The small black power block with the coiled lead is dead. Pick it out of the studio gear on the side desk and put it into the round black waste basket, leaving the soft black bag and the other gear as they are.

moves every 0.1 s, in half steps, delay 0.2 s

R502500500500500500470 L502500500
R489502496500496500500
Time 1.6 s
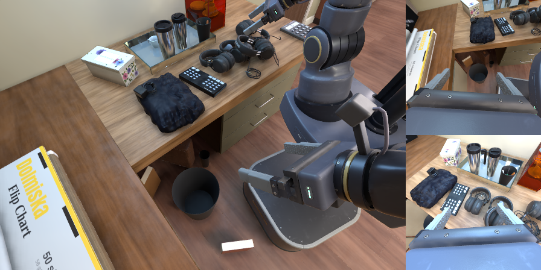C556 R539597440428566520527500596110e578495382 L526582291448568551581522554110e622499257

R469506488498488498500
R449510482495478497500 L500498500
R436512476495472497500
R425516472495468497500
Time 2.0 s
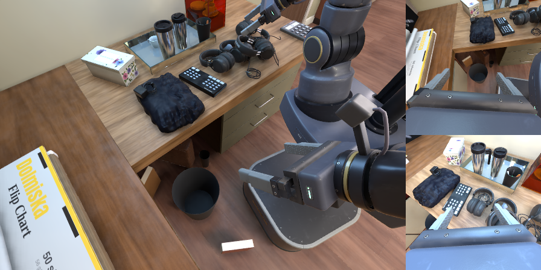C556 R534599438428567515521501598091e578496384 L526582291448568551581522554110e622499256

R416518468493464497500
R412518467493462497500
R409516465495464497500
R409518465497464495500
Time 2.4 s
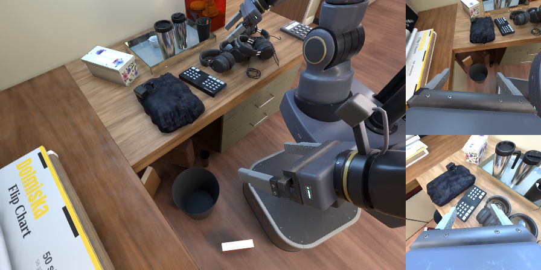C556 R517602432429570493495505600080e577497393 L526582291448568551581522554110e622499257

R405518462499462494500
R403518462501464494500
R405516464503468495500
R403516462507470495500
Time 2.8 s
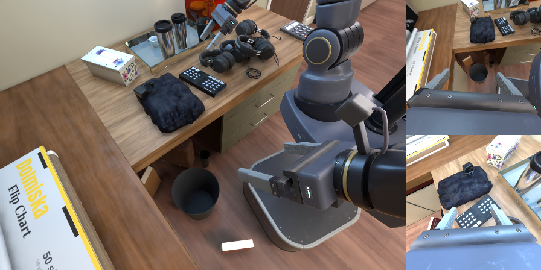C556 R496607424437572473468508594080e570502406 L526582291448568551581522554110e622499257

R405516464509470494500
R401516463511472496500e436542529
R401514465515474495500
R405512466515476495500
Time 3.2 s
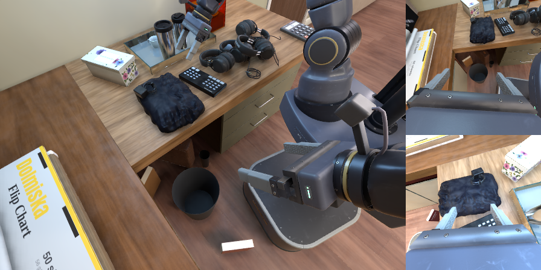C556 R474611416448577463447505585080e558510415 L526582291448568551581522554110e622499257

R412512467516478497500
R421512471516482497500
R432508475514484497500
R445506480510486498500
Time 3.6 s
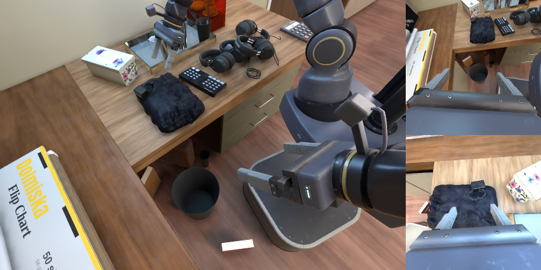C556 R453614409458583463433498574080e542519416 L526582291448568551581522554110e622499257

R456504482508488498500
R473502489
R489500494502498500500
R500498500
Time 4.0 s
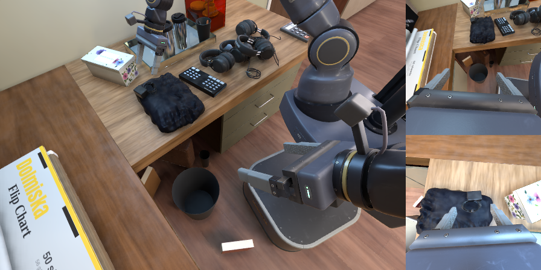C556 R441616405463586466426495567080e531526412 L526582291448568551581522554110e622499257

hold
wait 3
R504496499
R504494499
hold
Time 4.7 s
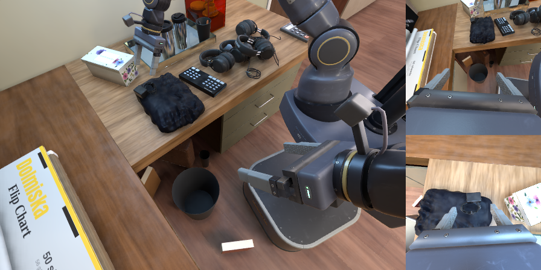C556 R441616404464587466425495566080e529527411 L526582291448568551581522554110e622499257

hold
R502500498
R495514493
R487532486
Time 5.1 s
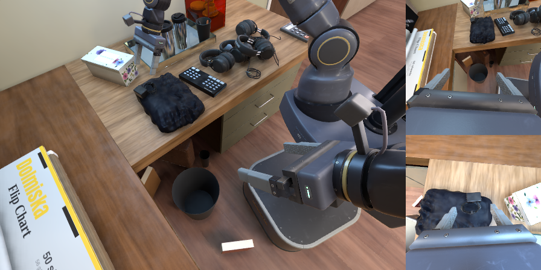C556 R441616404463587466425495566080e529527411 L526582291448568551581522554110e622499257

R478546480
R474554475498498498500
R474554475
R479548478
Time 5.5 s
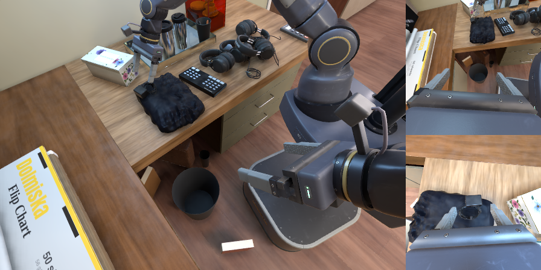C556 R437624401464587465425495566080e525531411 L526582291448568551581522554110e622499257

R482544481
R487536484
R489526488
R494518491
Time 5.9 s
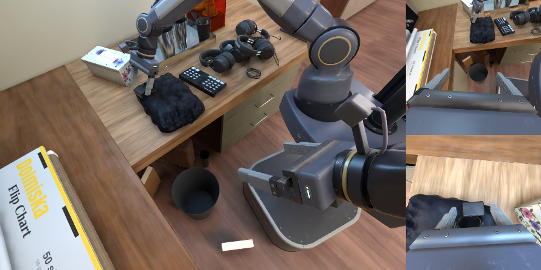C556 R432635397465587465425496566080e518540409 L526582291448568551581522554110e622499257

R497508495
hold
hold
hold
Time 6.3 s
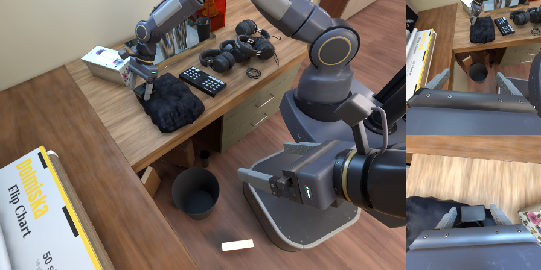C556 R430639395465587465425496566080e516544408 L526582291448568551581522554110e622499257

R502498500500500500460
R502498500500500500460
R502498500500500502460
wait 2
R502498500500500500460
R502498500500500500460
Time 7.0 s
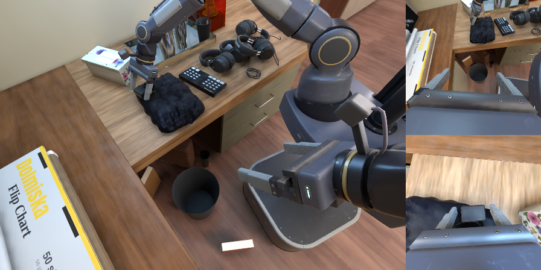C556 R430639395464586464425496566071e516544409 L526582291448568551581522554110e622499257

R502498500500500500490
R502492500500500500490
R502480500502500500490
R504464497
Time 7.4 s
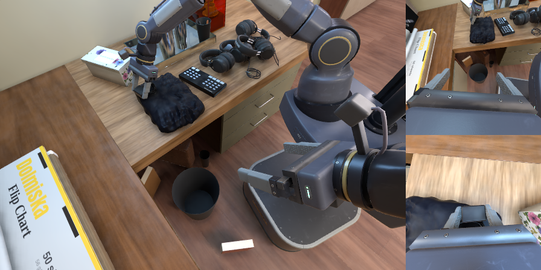C556 R430639395465586464425496566055e516544409 L526582291448568551581522554110e622499257

R507452493
R514448487e518468500
R518450478e522464498
R520456478e521464492
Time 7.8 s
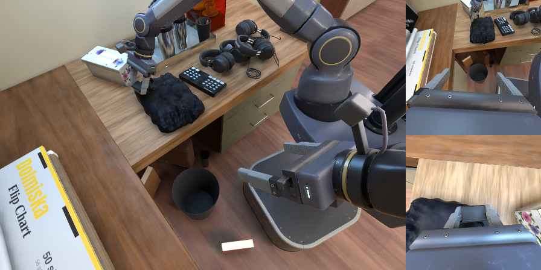C556 R431631394465587465425496566055e518540407 L526582291448568551581522554110e622499257

R518464478
R513476485
R509488492
hold
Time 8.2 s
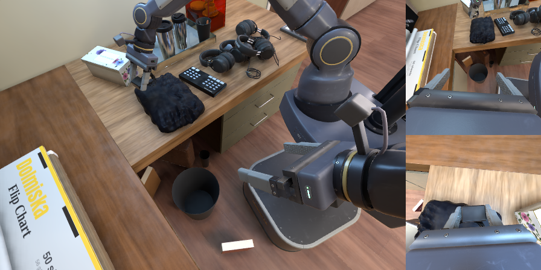C556 R435623390465587465425496566055e522532406 L526582291448568551581522554110e622499257

hold
hold
R516498476500502500500
R529500453
R543502432500502498500
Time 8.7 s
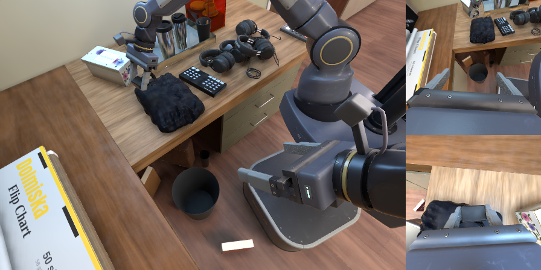C556 R435622389465587465425496566055e523531406 L526582291448568551581522554110e622499257

R551504418501502496500
R560508404501504496500
R563508400502504498500
R565506397500504498500
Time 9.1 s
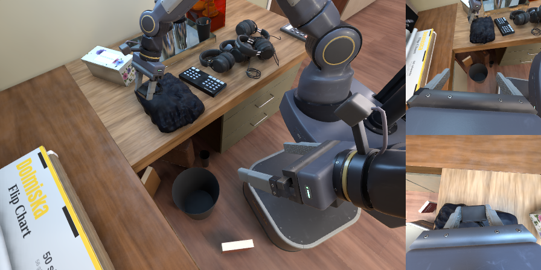C556 R443624376465587466426497567055e526525401 L526582291448568551581522554110e622499257

R563506398501504496500
R563510400501504496500
R565516397501504496500
R562530404501504496500
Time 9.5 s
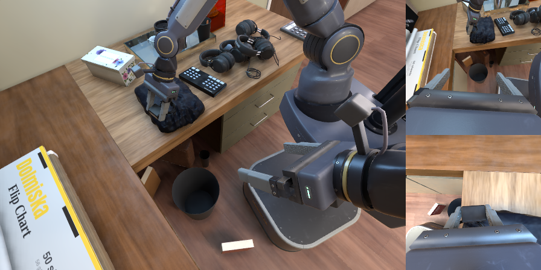C556 R457626354466588467428498570055e529518390 L526582291448568551581522554110e622499257

R556548413500504498500
R547572431500506498500
R541594449500506498500
R529608472500506500500
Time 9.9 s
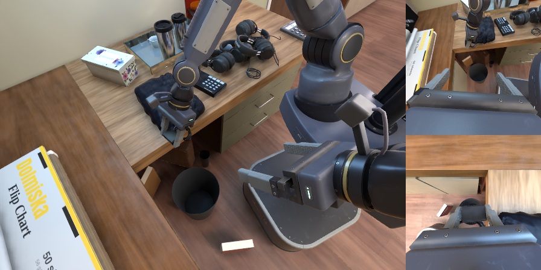C556 R470633332467589469430499572055e528517374 L526582291448568551581522554110e622499257

R518614488500504500500
R512614498500504500500e437598490
R511616502500504500500e443604491
R511616502500504500500e450610494
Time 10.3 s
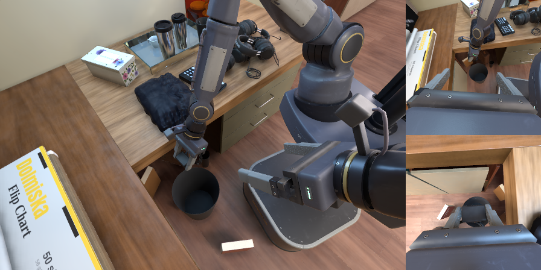C556 R476656325467590471434500575055e515532366 L526582291448568551581522554110e622499257

R509616502500506500500e460612492
R507620503500506498500
R505616505501506496500
R504620509505506495500
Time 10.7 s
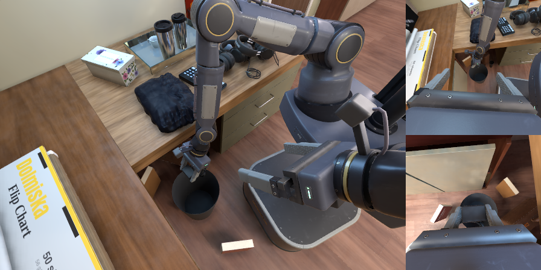C556 R478683325466590472437500577055e504556364 L526582291448568551581522554110e622499257

R500618512507508493500
R497610517506508491500
R494606520508508488500
R491590518508508488500
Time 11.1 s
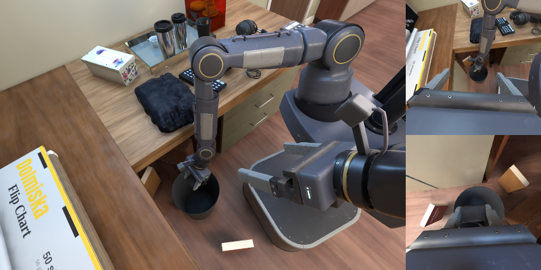C556 R478709326468592476441500580055e501580361 L526582291448568551581522554110e622499257

R491574514508508490500
R493560514507506493500
R496544511505504495500
R497524507
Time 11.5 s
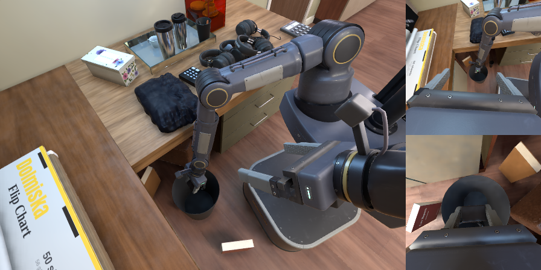C556 R476731330475595483446501584055e505599354 L526582291448568551581522554110e622499257

hold
hold
hold
hold
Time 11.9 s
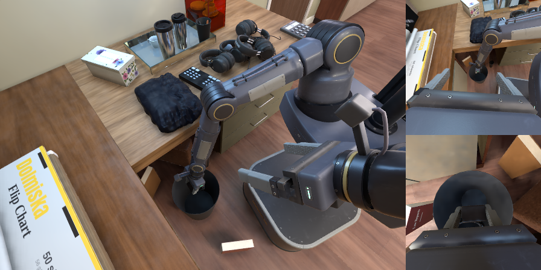C556 R476737332477596486447500585055e508606351 L526582291448568551581522554110e622499257

hold
R500498500
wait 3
R500502502 L502502502
R500510502e502512498 L502510502e498512500
R500518500e499520496 L502518500e500522500
R502524500e499526496 L502526500e500530500
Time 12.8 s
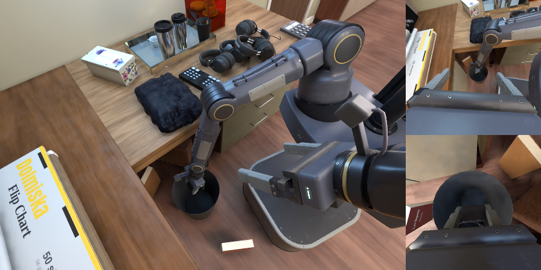C556 R475738332477596486447500585055e508606351 L526583291448568551581522554110e622499257

R500530500e500532498 L502532500e500536500
R500538500e500540498 L502540502e498540500
R502544500e502548498 L502546502e496544499
R502552500e505554497 L502552502e491544498
